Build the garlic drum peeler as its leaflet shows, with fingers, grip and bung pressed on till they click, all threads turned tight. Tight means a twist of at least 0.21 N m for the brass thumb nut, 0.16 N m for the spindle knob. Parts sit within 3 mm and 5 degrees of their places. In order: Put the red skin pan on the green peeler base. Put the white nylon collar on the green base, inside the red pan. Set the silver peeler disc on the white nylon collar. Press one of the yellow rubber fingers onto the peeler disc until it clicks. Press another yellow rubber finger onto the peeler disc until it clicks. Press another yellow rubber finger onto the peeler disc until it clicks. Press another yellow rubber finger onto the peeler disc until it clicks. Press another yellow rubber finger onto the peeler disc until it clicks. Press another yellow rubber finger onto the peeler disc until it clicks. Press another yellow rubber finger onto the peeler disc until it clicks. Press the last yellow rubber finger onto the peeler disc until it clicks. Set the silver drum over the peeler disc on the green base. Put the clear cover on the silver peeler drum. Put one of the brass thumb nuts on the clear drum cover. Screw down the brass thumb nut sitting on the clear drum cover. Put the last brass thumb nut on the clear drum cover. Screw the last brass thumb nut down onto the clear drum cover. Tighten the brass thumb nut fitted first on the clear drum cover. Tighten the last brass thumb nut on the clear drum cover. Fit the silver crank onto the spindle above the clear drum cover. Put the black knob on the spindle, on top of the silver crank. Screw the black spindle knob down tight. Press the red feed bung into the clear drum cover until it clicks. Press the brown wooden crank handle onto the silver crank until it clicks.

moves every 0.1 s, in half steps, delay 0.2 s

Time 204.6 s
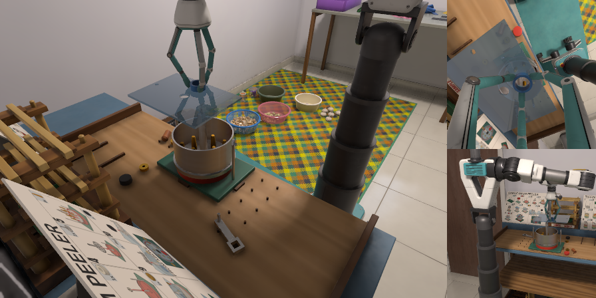C537 R487577419499600500598501481035t500479698i521513699m478513699e485495510

R526536493
R511526498t500530489i455479479
hold
hold
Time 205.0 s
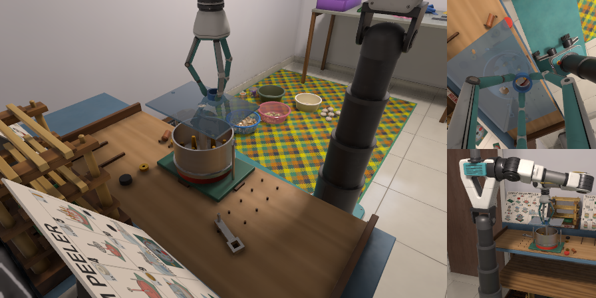C537 R495582416499600500598501481035t500479698i521513699m478513699e484500506

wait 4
R503502500i455480479m545477477
hold
hold
hold
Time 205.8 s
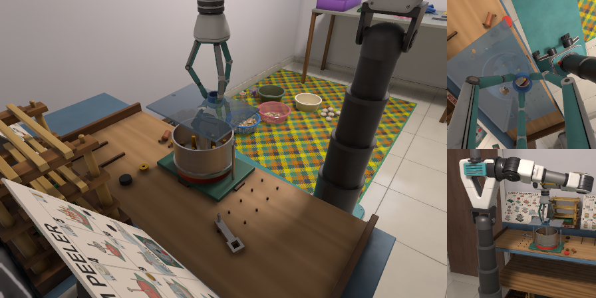C537 R495583416500600500598500481035t500479698i521513699m478513699e484500506

hold
R503508500499500501500
R503520500
R501538501496500501500
R501550501
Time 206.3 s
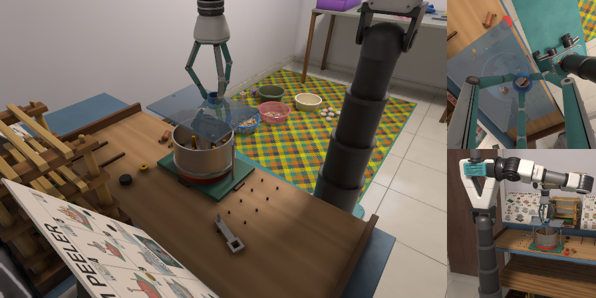C537 R495584416500600500598500481035t500479698i520514699m478513699e484500506

R500556503496500501500t500529490m546478477
R501552501496500501500
R501542501
R501538501t500524492i453476476m545475477
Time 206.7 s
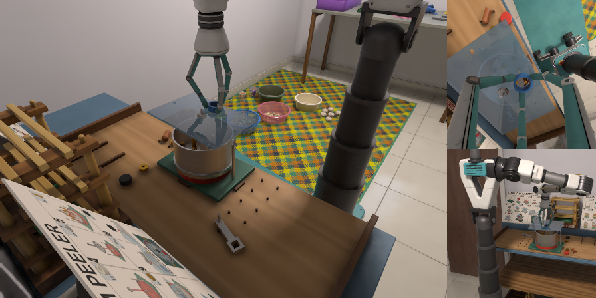C537 R495591416499600498598501481035t500481697i521516700m479515699e485503506

R501522499t500527491i455477478m546478477
hold
hold
Ri455476478m547480477
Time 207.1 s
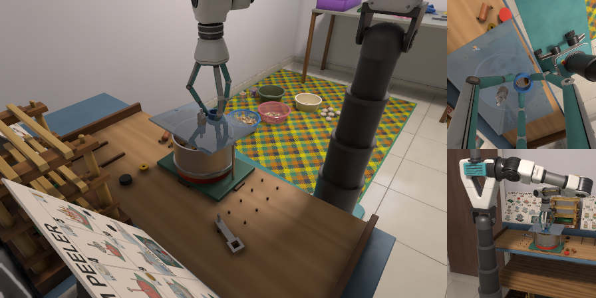C537 R494597416499600497598500481035t500480698i521516700m478513699e486504507

hold
hold
R503496500
R503492500
R503486500t500526491i455475477m548481477
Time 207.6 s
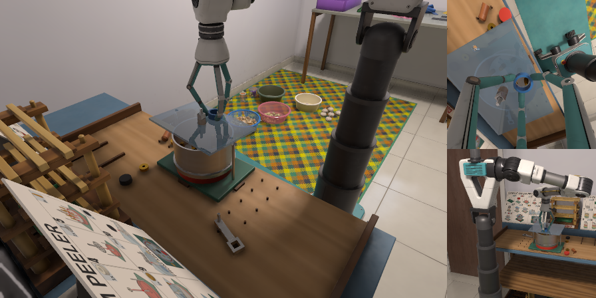C537 R495597416499600497598500481035t500480698i521516700m478513699e486504507

R503484500
hold
R503492500
hold
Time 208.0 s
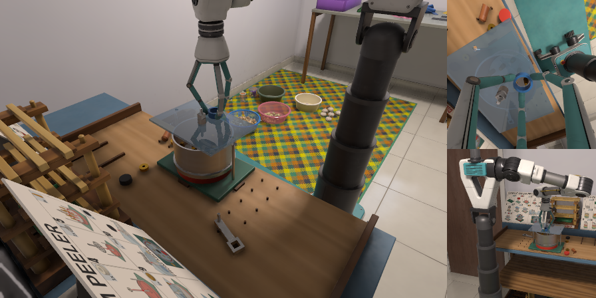C537 R495595416500600497598500481035t500480698i521515700m478513699e485504507

hold
hold
R501500499500498500500
R501500499501496499500
R500502497503494497500t500526492m548482477
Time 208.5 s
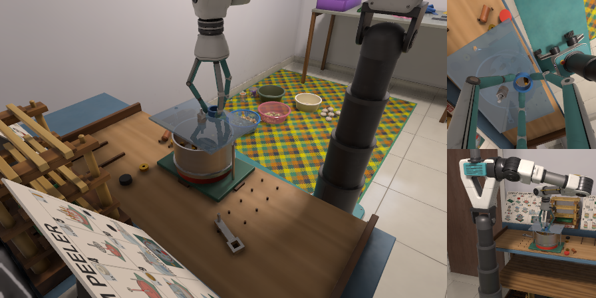C537 R495594417500600498598500481035t500480698i521515700m479513699e485504507

R500506497503494497500
R501512499
R503514500500496500500
R503512500
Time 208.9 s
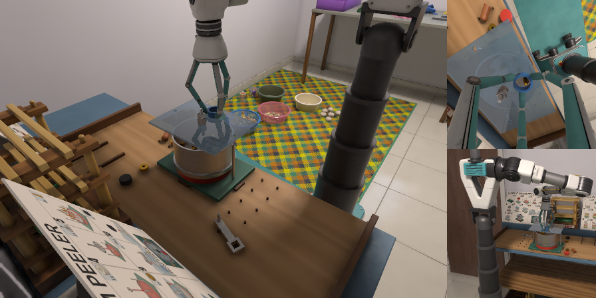C537 R494595416501600499599499484035t500479699i521514700m479514699e485504506

hold
hold
hold
hold
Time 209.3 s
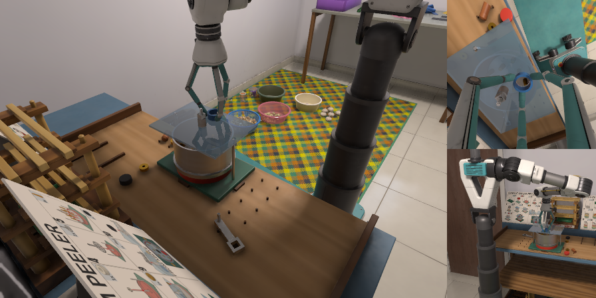C537 R494597416502600500599498485035t500480699i521514700m479514699e485505505

R503504500
R503508500m548482476
R503516500
R504522499501500501500
R504522499
R503520500t500519494i464481484m536484484
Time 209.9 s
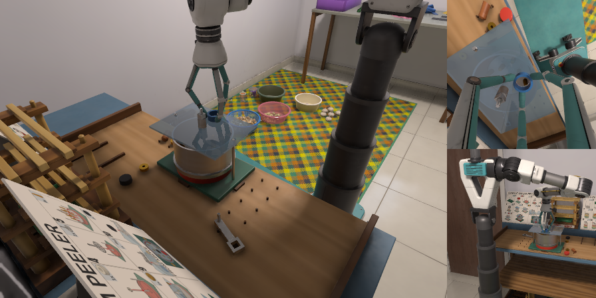C537 R494598416502600500599498485035t500480699i522514700m479514699e485506505

Rt500507498i487493496m513495496
R504506502t500499500i501500500m500501500
Rt500499500i501500500m499501500
Rt500498500i501500500m499501500
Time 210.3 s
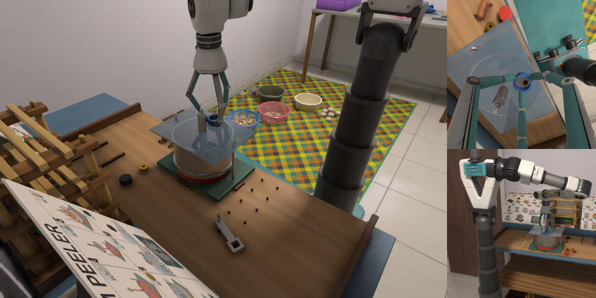C537 R494601416501600500599499485036t500479699i522515700m478514699e485507504

Rt500498500i502501500m499501500
Rt500493500i505502500m496503500
Rt500489500i509504500m493504500
Rt500489500i509504500m493503500
Rt500492500i507502500
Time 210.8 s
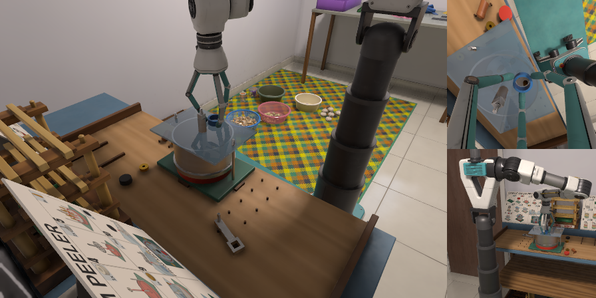C537 R494601416501600500599499485043t500474699i525516699m475516699e485507504

Rt500495501m497500501
Rt500501500i497498500m502498500
Rt500515497i481490496m518489496
R501496499t500528493i466481489m533480489
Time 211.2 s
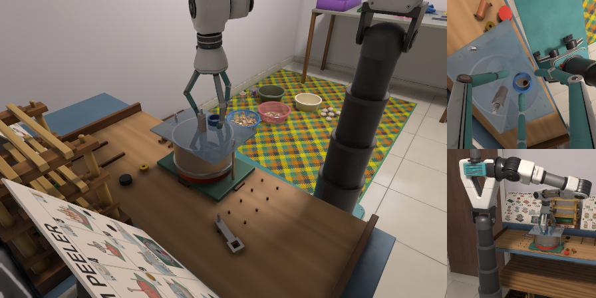C537 R494601416501600500599499485062t500463699i534519699m469519699e485507504

R503484500t500529491i463479486m535480486
R503458500t500488503i508506502m491507502
R501434501t500485504i510508503m489508503
R501440501t500484504i511509504m488509503
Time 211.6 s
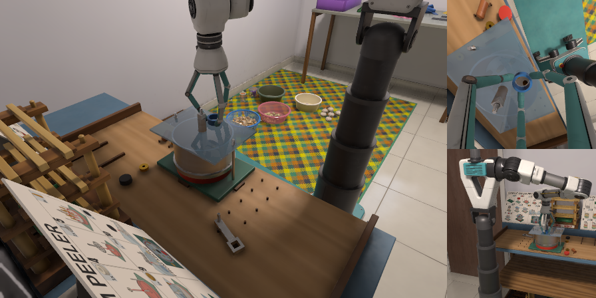C537 R494601416501600500599499485035t500477696i523511697m479511697e485507504

R503462500t500496501i504503501m495503501
Rt500503499i499499499m501499499
Ri497498499m503498499
hold
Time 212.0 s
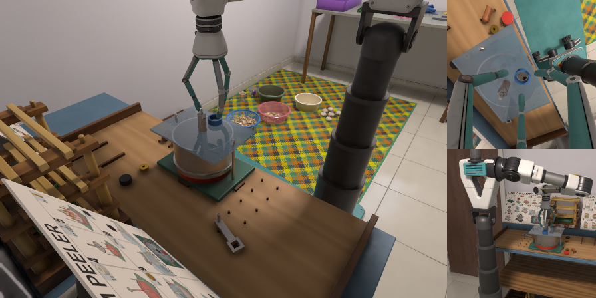C537 R494592417501600500599499485064t500461701i532520701m467519700e485503506

R503498500
R503492500
R496480498t500504500i497498500m503498500
R479464495t500505500i496497500m504497500
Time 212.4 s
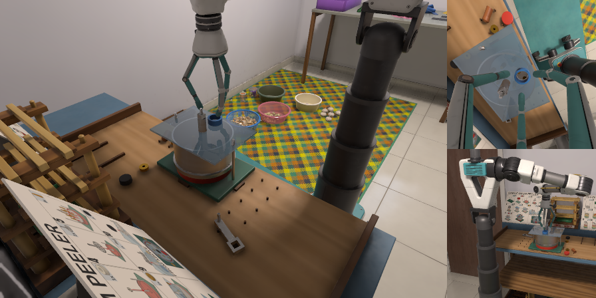C537 R494591416501600500599499485057t500465699i530518700m470518699e485503506

R454452490t500505500i496497500m504497500
R422450484500498500500t500505500i496497500m504498500
R394454477500496500500t500505499i494496498m506497498
R368468473500494500500t500500501i499500500m501500500
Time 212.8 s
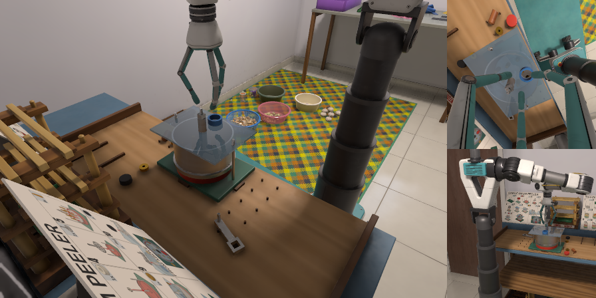C537 R490585415501600500599499485046t500471699i525515700m474515700e484501506

R356480468499494501500t500505499i493496499m507496499
R347490468500494503500t500516495i481489494m519489494
R352500469500494503500t500499500i502501501m499501501
R363516473500494503500
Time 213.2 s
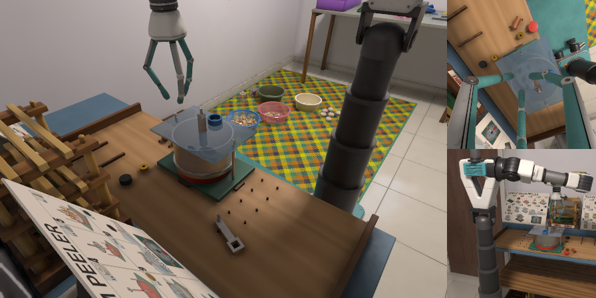C537 R468580411501600500599499488031t500477699i518510698m481511698e482500502

R384540475
R419576484500496503500
R451610490m499500500
R479638495e507544469
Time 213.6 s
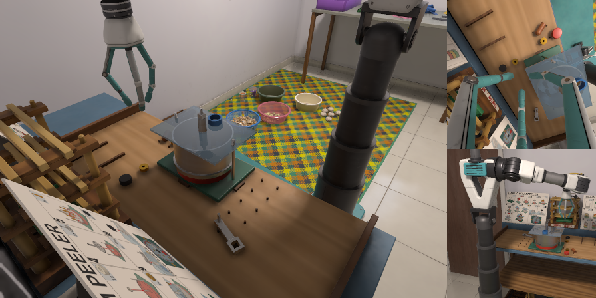C537 R446583406502600500600498491039t500474699i522513700m478513700e480503493

R496652498500498503500
R500652500
R504638502
R504608502
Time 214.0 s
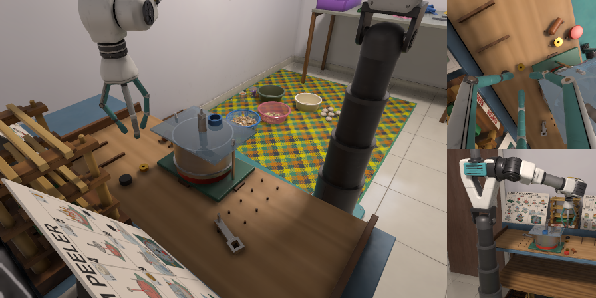C537 R441605405501600500600499493040t500474699i523513700m477513700e481511486

R504574502
hold
R503518500
R503504500
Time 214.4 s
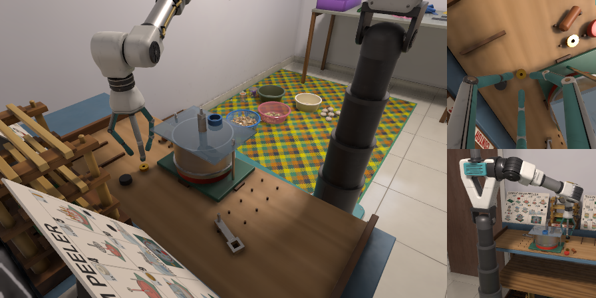C537 R441622405501600500600499493040t500474699i523513700m477513700e483519481

hold
hold
R503508500
R503516500
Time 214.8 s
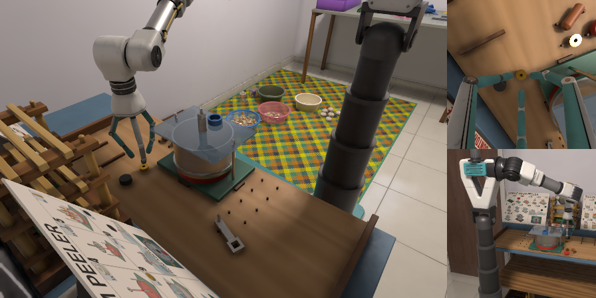C537 R441624405500600500600500493040t500474699i523513700m477513700e483520481

R503532500
R503542500500498503500
R503550500
R503548500
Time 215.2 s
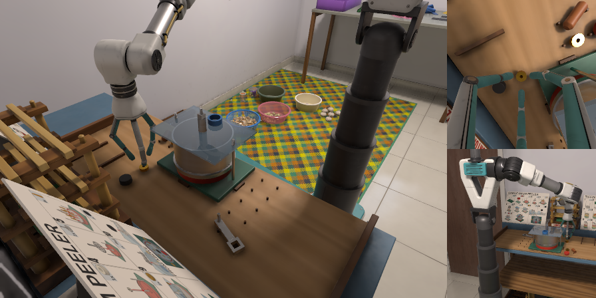C537 R441627405500600500600500493040t500474699i523513700m477513700e484521480

R503536500
R503522500t500502500i497498500m503498500
R503510500t500508500i492496500m508496500
Rt500512500i489494500m511494500
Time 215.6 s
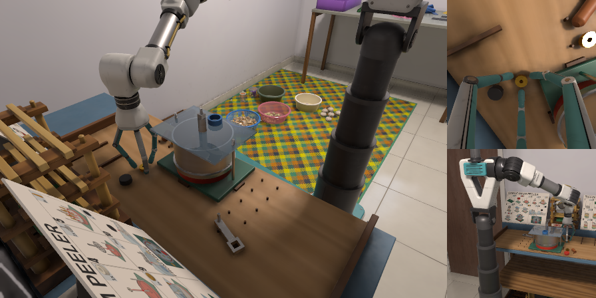C537 R441634405500600500600500494040t500474699i523513700m477513700e485524478

R503502500t500512500i491495500m509495500
Rt500503499i494497498m506497498
Rt500508496i486492494m513492494
Rt500514493i479488490m520487490
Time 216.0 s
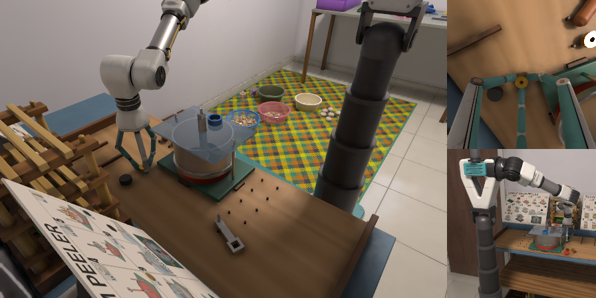C537 R441635405499600500600501494024t500482701i516509701m484510701e486525477

Rt500515494m520488491
hold
Rm520490492
Ri481488492
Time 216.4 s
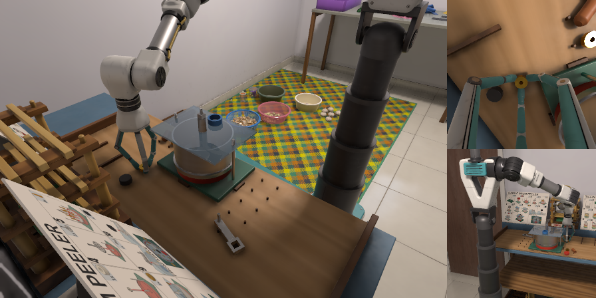C537 R441635405499600500600501494022t500482698i514509699m485508699e486525477

hold
hold
R503494500
R503486500
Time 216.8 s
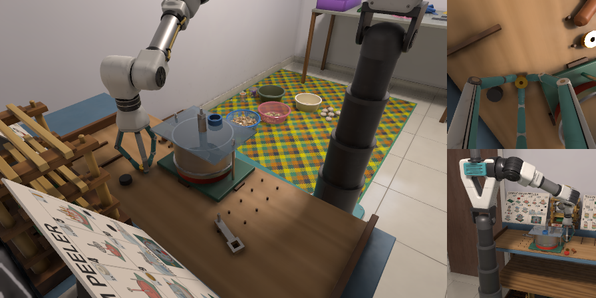C537 R441635405499600500600501494022t500482698i514509699m485508699e486525477

R503470500
R503454500
R503424497500496500500
R503398495499494499500
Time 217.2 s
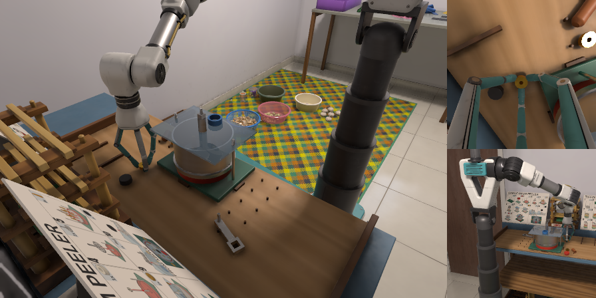C537 R441632405499600500600501494022t500482698i514509699m485508699e485524478

R503368495500490497500e476436530
R508352490500488497500
R521348487501482499500
R541358480501476499500
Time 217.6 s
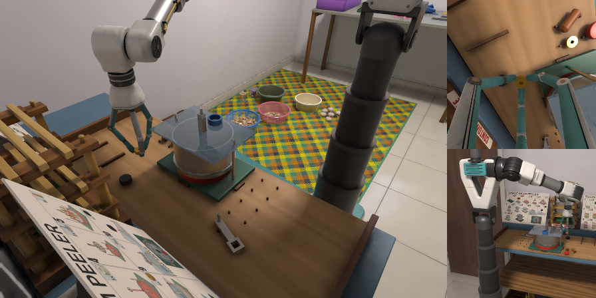C537 R441615405500600499600500497022t500482698i514509699m485508699e483518483

R572378473501466499500
R601402466501454499500
R627434464500434500500
R641464468500416500500
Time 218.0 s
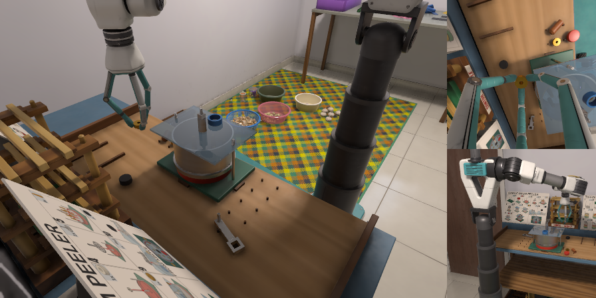C537 R448593401500600500599500512022t500482698i514509699m485508699e480508487

R653494476501396499500
R660514480501380499500
R664528482501370499500e501512486
R662532483501366499500
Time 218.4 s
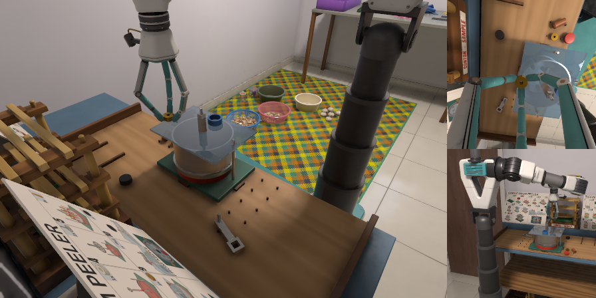C537 R470586396499600500582501557022t500482698i514509699m485508699e480507487

R658534484500370497500t500513496m521489491
R648532488500380497500
R618526491500404497500
R585518493500430500500
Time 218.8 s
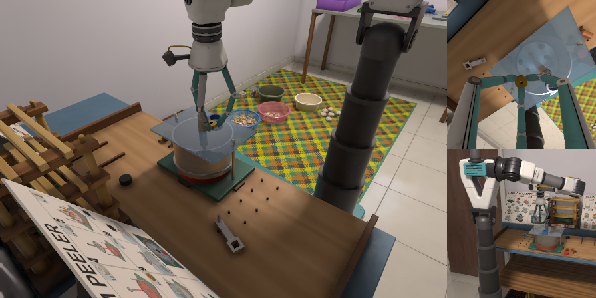C537 R496591393500600500521500598022t500482698i514508699m485508699e480511483

R548510497500460500500
hold
hold
hold
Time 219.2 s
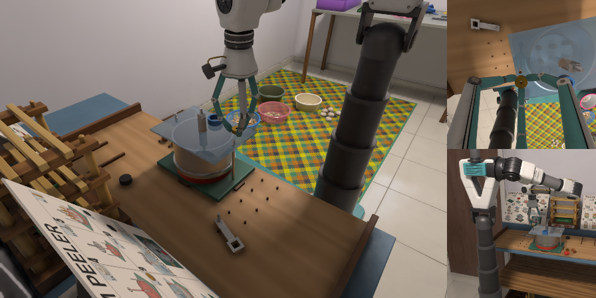C537 R510594392500600500483500598022t500482698i515508699m485508699e481515478

R503500500
hold
R501500499
R500502497
R497504494
R493504493
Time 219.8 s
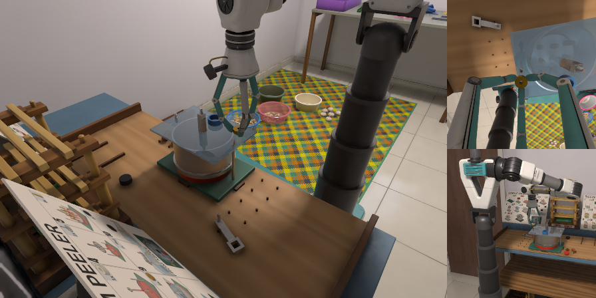C537 R510594392500600500482500598022t500482698i515508699m485508699e481515478

R492504491499500501500
R491506490
R492508491
R492510491
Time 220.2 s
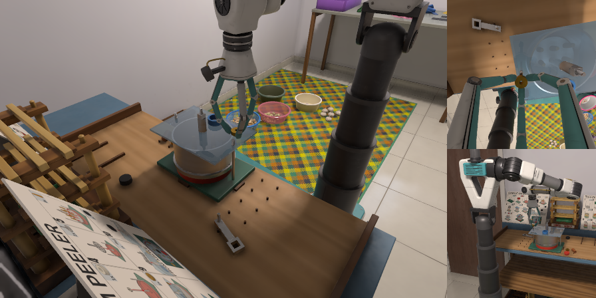C537 R509595391500600500482500598022t500482698i515508699m485508699e481515477

R495512494
R497514494
R501514499
R503510500499500501500
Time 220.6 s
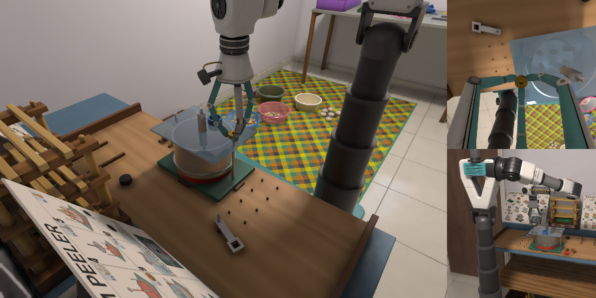C537 R507596389500600500482500598022t500482698i515508699m485508699e481515476

R503504500
hold
hold
R503506500t500515496i478486490m523487490
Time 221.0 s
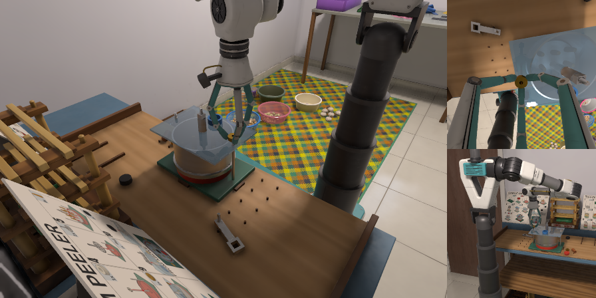C537 R507598389499600499482501598022t500482698i515508699m485508699e481516476

R503512500i477486489
R503514500t500516495
R503510500501508501500
R504506499500548500500
